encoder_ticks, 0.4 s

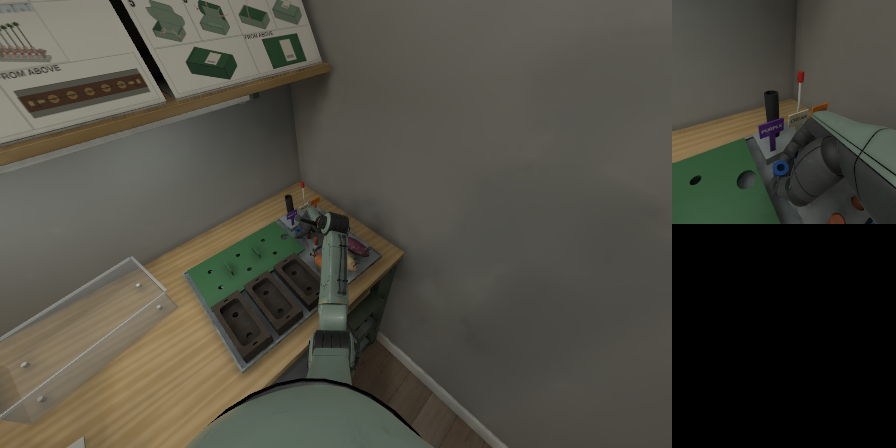R joints 17 28 79 27 -65 14, 790 -70 33, 23 53 -82, 93 -36 3, 11, tips 19 34 149, 21 76 150, 8 52 89, -14 49 79. Torso joints 626. Base. Camera 108 -22 748, 68 -19 -71, -27 -96 0
2240,2368,2952,2360,1312,2204,11,19,34,149,21,76,150,8,52,89,-14,49,79,626,0,0,2048

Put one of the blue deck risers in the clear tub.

2238,2375,2994,2357,1264,2220,0,21,45,146,23,66,148,8,53,82,-14,49,73,626,0,0,2048
